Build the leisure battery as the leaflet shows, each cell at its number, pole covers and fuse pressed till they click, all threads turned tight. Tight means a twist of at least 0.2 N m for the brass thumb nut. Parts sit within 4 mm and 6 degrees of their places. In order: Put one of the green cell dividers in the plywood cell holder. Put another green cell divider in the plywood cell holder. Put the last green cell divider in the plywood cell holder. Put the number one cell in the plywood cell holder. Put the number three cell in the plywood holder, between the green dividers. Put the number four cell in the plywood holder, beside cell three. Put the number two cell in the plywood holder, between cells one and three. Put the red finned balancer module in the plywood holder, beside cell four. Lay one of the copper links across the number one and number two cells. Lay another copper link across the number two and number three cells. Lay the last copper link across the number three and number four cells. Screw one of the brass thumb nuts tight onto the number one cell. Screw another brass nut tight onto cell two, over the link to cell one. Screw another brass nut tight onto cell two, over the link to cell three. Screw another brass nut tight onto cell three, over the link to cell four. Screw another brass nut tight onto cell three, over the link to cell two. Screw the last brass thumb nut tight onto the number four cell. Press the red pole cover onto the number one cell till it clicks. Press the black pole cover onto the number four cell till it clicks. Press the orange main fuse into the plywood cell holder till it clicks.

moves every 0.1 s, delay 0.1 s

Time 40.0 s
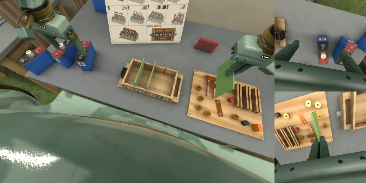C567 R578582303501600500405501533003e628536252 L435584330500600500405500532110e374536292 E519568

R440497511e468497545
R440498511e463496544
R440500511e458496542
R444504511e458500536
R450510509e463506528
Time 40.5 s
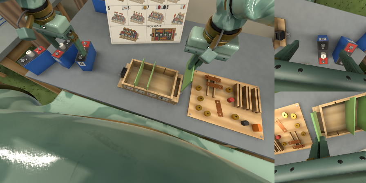C567 R546581309501600500405501533003e609533276 L435584330500600500405500532110e374536292 E519568

R466519506
R483525503
R494522501
R499514500
R500506500
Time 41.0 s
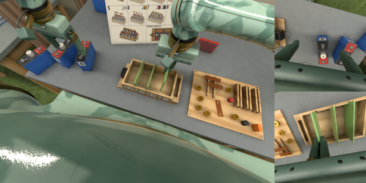C567 R530590312500600500405500533003e597539285 L435584330500600500405500532110e374536292 E519568

hold
hold
hold
R500502500500499500500
R500505500
R500507500
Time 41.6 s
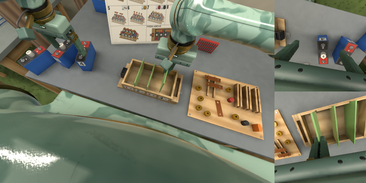C567 R530592312500600500405500532003e597541284 L435584330500600500405500532110e374536292 E519568

R500507500
R500507499
R500506499
R500504500
R500502500
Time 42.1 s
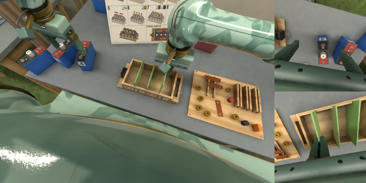C567 R530596312500600500405500532003e597544284 L435584330500600500405500532110e374536292 E519568

hold
R500500499
hold
hold
R500504500e499507499
R500509500
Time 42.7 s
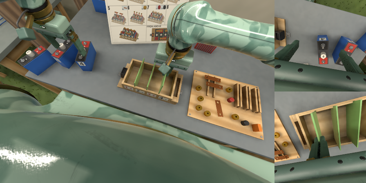C567 R530597312500600500405500532003e597545284 L435584330500600500405500532110e374536292 E519568

R500514499
R500518499
R500520499
R500517500
R500512500
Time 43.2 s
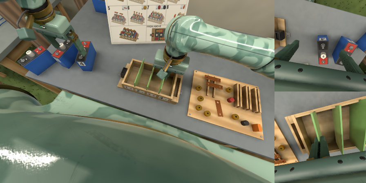C567 R530605312500600500405500532003e596552283 L435584330500600500405500532110e374536292 E519568

R500507500
hold
hold
hold
R500501499500500500519
hold
